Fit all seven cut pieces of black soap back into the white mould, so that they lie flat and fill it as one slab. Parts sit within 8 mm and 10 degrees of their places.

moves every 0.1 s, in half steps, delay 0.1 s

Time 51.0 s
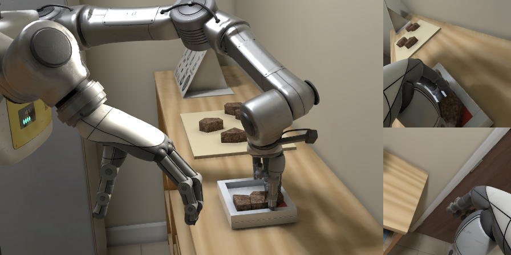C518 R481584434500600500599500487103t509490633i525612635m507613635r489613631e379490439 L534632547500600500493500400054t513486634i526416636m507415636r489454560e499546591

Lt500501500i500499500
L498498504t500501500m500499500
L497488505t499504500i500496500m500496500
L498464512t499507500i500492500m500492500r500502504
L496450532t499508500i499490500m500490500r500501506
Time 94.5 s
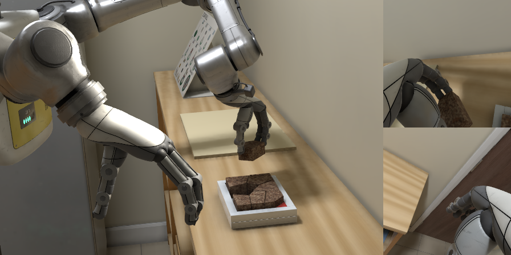C518 R482584434500600500599500487103t509490633i525612635m507613635r489613631e379490439 L527620588500600500440500420059t512488634i526413635m507413635r489453560e501530639

L474500376500486500500t500481498
L474504390500486500500t500481498
L478508415498490499500t500481498
L483510443498492499500t500481498m500510499
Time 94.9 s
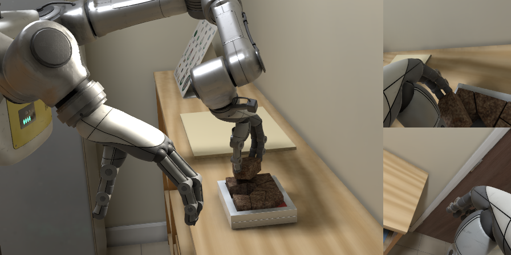C518 R481584434500600500599500487103t509490633i525612635m507613635r489613631e379490439 L522621566499600501449501414059t512488634i526413635m507413635r489453560e503534620

L491508475t499481498i499508500
Lt499481498
Lt499481498
Lt499481498
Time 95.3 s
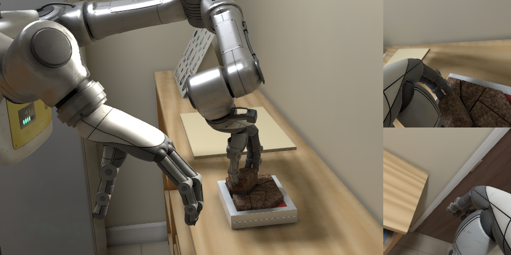C518 R482584434500600500599500487103t509490633i525612635m507613635r489613631e379490439 L520623558500600501452501412059t512488634i526413636m507413636r489453560e503537612

Lt499481498m499510498
Lt499481498
Lt499481498
L498498504t499481498
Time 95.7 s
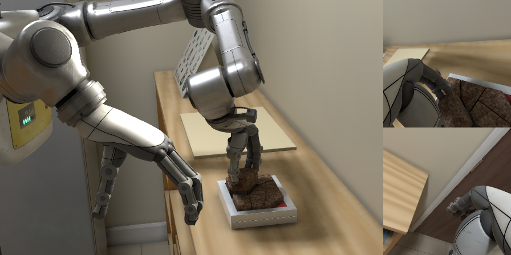C518 R481584434500600500599500487103t509490633i525612635m507613635r489613631e379490439 L520623558500600501452500412059t512488634i526413636m507413636r489453560e503537612

Lt499481498
L498498504t499481498
Lt499481498
Lt499481498
L498498504t499481498
L498500504t499481498
L500506504t499481498
L499512502t499481498
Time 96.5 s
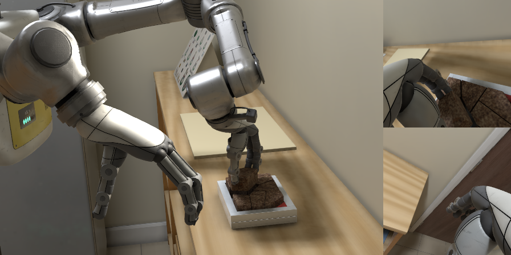C518 R481584434500600500599500487103t509490633i525612635m507613635r489613631e379490439 L521623558500600500452500412059t512488634i526413636m507413636r489453560e503537612

L499516502t499481498
L501516503t499481498i500508499
L500514504498500499500t498481498
L498514504t498481498
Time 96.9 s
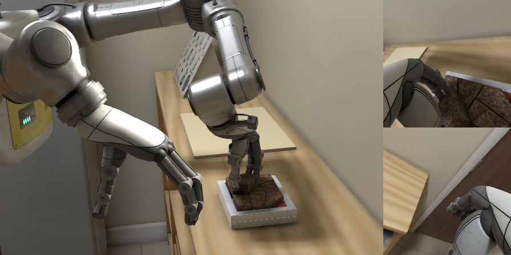C518 R482584434500600500599500487103t509490633i525612635m507613635r489613631e379490439 L521627558500600500452500412059t512488634i526413636m507413636r489453560e503539612

L498510504t498481498
Lt498481498
Lt498481498
L497498501t498481498
Lt498481498
Lt499490499i500504500m500505499
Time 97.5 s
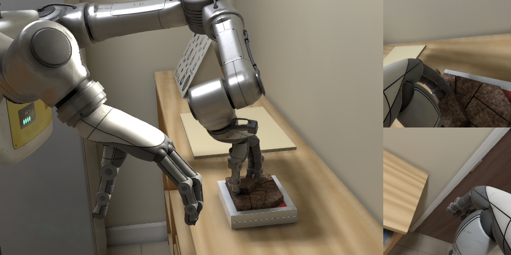C518 R481584434500600500599500487103t509490633i525612635m507613635r489613631e379490439 L521629558500600500452500412059t512488634i526413635m507413636r489453560e504540612

Lt500500499i500501500m500501500
Lt500501500i500499500m500499500
hold
Lt500500501i500499500m500499500
Lt500501500i500497500m500497500r500501502
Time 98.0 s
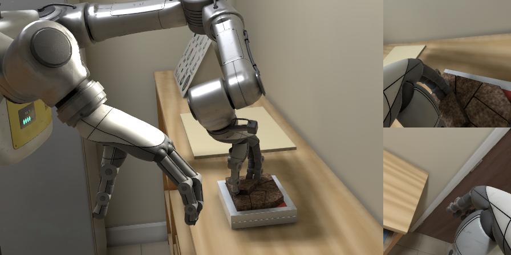C518 R482584434500600500599500487103t509490633i525612635m507613635r489613631e379490439 L521629558500600500452500412062t512490634i526412636m507412636r489453560e504540612

Lt499504500i500494500m500494500r500502506
Lt499507500i500491500m500491500r500503507
Lt498509500i500490500m500490500r500502507
Lt498510500i500489500m500490500r500501505
